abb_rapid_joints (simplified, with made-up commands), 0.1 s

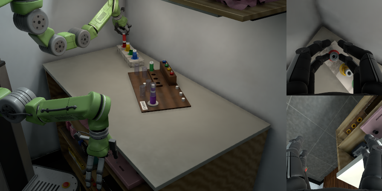R joints 4 9 71 28 127 138 33, 580 -235 840, 0 0 -100, 0 100 0, 126, tips 18 -74 147, 18 74 147, -18 74 147, -18 -74 147. L joints 71 33 39 45 142 98 -108, 275 870 945, 6 60 -80, 100 -10 0, 13, tips 18 14 146, 18 -15 146, -18 -16 147, -18 17 147. Torso joints 606. Base. Camera 920 -890 1556, -25 83 -51, 96 28 -1
T_ROB_R: MoveAbsJ [4.5,9.2,70.8,27.9,127.5,138.1,33.0], v10, fine, tool0;
T_ROB_R: g_MoveTo 126.1;
T_ROB_R: Set_thumb [18.4,-73.8,146.7];
T_ROB_R: Set_index [18.4,73.6,146.7];
T_ROB_R: Set_middle [-18.4,73.6,146.7];
T_ROB_R: Set_ring [-18.4,-73.6,146.7];
T_ROB_L: MoveAbsJ [71.1,33.2,39.4,45.4,142.0,98.0,-108.2], v10, fine, tool0;
T_ROB_L: g_MoveTo 13.4;
T_ROB_L: Set_thumb [18.4,14.5,146.4];
T_ROB_L: Set_index [18.4,-14.9,146.4];
T_ROB_L: Set_middle [-18.4,-16.4,147.2];
T_ROB_L: Set_ring [-18.4,16.7,147.0];
Set_torso [606.4];
Set_base [0.0,0.0,0.0];

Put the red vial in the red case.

T_ROB_L: MoveAbsJ [71.2,33.9,38.3,44.9,142.6,96.6,-107.5], v50, fine, tool0;
T_ROB_L: g_MoveTo 13.3;
T_ROB_L: Set_thumb [18.4,14.5,146.8];
T_ROB_L: Set_index [18.4,-14.8,146.4];
T_ROB_L: Set_middle [-18.4,-1.4,141.2];
T_ROB_L: Set_ring [-18.4,1.2,141.0];
Set_base [0.1,0.1,0.0];
